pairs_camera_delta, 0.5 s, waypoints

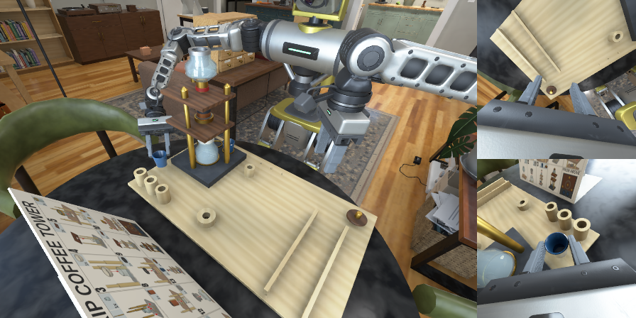R -262 -21 727, 18 95 -24, -97 13 -21, 44. L 187 -4 472, -4 77 64, -2 -64 77, 56. Base. Camera 1296, 4 -77 -64

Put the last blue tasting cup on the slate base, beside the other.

R: position x=+30 y=-99 z=+69 rotation rx=+1.1 ry=-20.9 rz=-17.9 grip=-8 | L: position x=+0 y=+0 z=+0 | base forward=-1 left=+0 turn_left=+0.0
